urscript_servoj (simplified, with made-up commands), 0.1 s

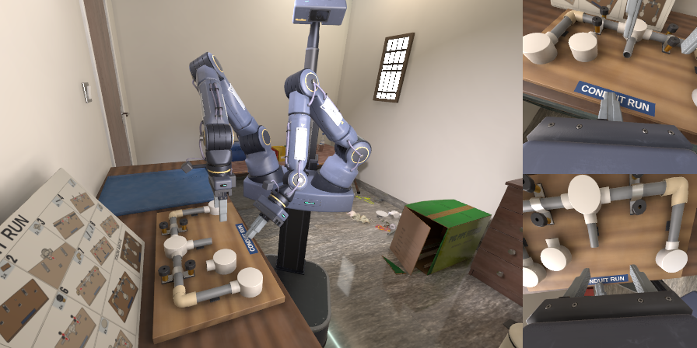R joints 12 30 21 104 -37 57 -93, 451 -205 113, 0 0 -100, -84 -55 0, 73. L joints -65 66 -36 119 -23 -36 33, 435 -113 35, 54 -51 -67, -67 -74 2, 0. Torso joints 533. Base. Camera 1032 40 478, -91 -19 -36, -22 97 4
right: servoj([0.2115, 0.5243, 0.3734, 1.8105, -0.6513, 0.9952, -1.6236])
right: rq_move(85)
left: servoj([-1.1357, 1.1479, -0.6308, 2.0820, -0.4008, -0.6351, 0.5727])
left: rq_move(255)
set_torso([0.533])
set_base([0.000, 0.000, 0.0000])

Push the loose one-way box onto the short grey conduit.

right: servoj([0.1390, 0.6409, 0.3753, 1.6144, -0.6484, 1.0814, -1.6106])
left: servoj([-1.1192, 1.1701, -0.6171, 2.0665, -0.4150, -0.6039, 0.5811])
set_torso([0.532])
set_base([0.000, 0.000, -0.0001])
